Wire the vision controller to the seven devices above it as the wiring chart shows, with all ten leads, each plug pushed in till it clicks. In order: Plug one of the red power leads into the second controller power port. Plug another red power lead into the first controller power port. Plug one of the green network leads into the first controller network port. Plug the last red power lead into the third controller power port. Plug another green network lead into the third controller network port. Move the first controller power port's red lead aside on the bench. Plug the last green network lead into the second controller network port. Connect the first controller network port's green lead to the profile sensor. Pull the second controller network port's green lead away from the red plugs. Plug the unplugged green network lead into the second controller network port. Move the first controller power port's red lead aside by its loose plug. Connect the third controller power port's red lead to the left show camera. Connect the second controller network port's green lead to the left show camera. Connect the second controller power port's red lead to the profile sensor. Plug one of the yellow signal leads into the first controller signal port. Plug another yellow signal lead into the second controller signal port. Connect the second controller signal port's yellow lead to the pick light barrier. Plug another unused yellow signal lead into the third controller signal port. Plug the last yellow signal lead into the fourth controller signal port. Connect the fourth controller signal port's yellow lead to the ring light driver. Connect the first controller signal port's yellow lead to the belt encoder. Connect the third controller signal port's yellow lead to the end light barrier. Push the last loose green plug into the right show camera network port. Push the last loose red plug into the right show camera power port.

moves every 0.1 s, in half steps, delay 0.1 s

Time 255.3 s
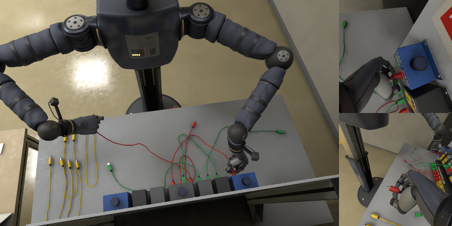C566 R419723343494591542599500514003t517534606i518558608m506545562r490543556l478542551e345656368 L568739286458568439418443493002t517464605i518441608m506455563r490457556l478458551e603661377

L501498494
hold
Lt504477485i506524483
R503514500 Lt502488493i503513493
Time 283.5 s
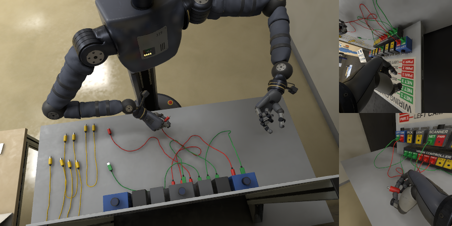C566 R499759356561573529553489416003t517534606i518558607m506545563r490543556l478542550e380709351 L598681318504474403562425522016t515475625i515431625m506457574r490460566l479461560e613661448

R463482473525528489500t501509496i502490495 L527474490483476525500
R471480467525528489500t501505498i502493497e473476514 L527478490485474523500
R480482463525528489500t500503498i501494498e482480506 L529478492487474522500
R486484461525526489500e488488504 L531478492488474524500
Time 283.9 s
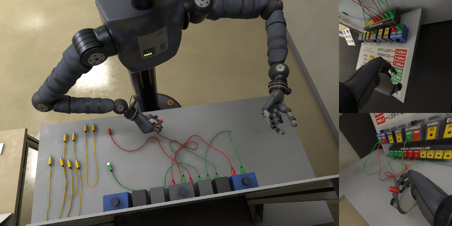C566 R491754349574561527531504405003t516533607i519558608m506545563r490543556l478542550e371703357 L606675315530466411569443545016t515475625i515431625m506457574r490460566l479461560e612668448

R492484461525526489500 L534482495489472525500
R497484462526526491500 L532486496491472524500
R500484463525526489500 L533486498492472523500
R502486462525528489500 L533490498492472523500
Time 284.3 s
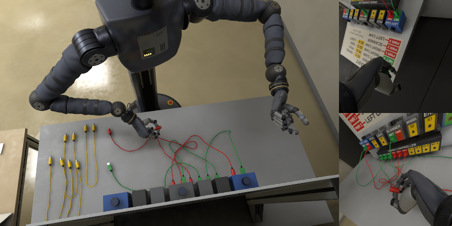C566 R490750340584550522513520403003t516533606i518559608m506545563r490543556l478542550e370702358 L614671315555468423566460563016t515475625i515431625m506457574r490460566l479461560e612671446

R504486462525528489500 L534492500492472523500
R506486464523526491500 L533498501494472526500
R506486464523528491500 L534500502496472525500
R508486464523528491500 L532500504498474524500
